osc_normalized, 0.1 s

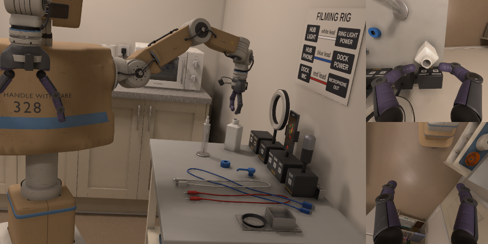R 392 -120 296, 0 0 -100, 0 100 0, 126, tips 0 -74 146, 0 74 147. L -16 778 162, 0 0 -100, -91 41 0, 44, tips 0 31 130, 0 -30 131. Base. Camera 1217 -270 533, -81 53 -26, 52 85 11

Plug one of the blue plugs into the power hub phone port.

[0.001, 0.002, 0.000, 0.000, 0.000, 0.000, -1.00, 0.000, 0.000, 0.000, 0.000, 0.000, 0.000, 0.008, 0.016, -0.064, 0.000, 0.000, 0.000, 0.29, 0.000, 0.000, 0.000, 0.000, 0.000, 0.000, 0.000, 0.000, 0.000]
